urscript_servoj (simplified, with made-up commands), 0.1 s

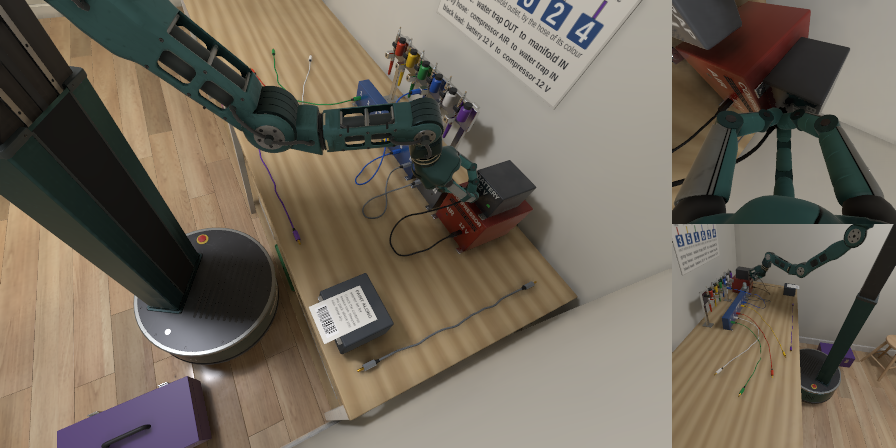R joints -5 40 62 8 -78 20, 757 48 919, 87 -6 -48, 44 -34 83, 0, tips 0 -11 148, 0 0 144, -10 6 150. Torso joints 671. Base. Camera 441 -419 1432, 3 55 -84, 99 9 9
servoj([-0.0788, 0.7030, 1.0770, 0.1402, -1.3682, 0.3532])
rq_move(255)
set_thumb([0.000, -0.011, 0.148])
set_index([0.000, 0.000, 0.144])
set_middle([-0.010, 0.006, 0.150])
set_torso([0.671])
set_base([0.000, 0.000, 0.0000])

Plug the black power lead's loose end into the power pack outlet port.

servoj([-0.0860, 0.7355, 1.0099, 0.1442, -1.3219, 0.3436])
rq_move(193)
set_thumb([0.000, 0.018, 0.127])
set_index([-0.026, -0.016, 0.116])
set_middle([0.026, -0.015, 0.112])
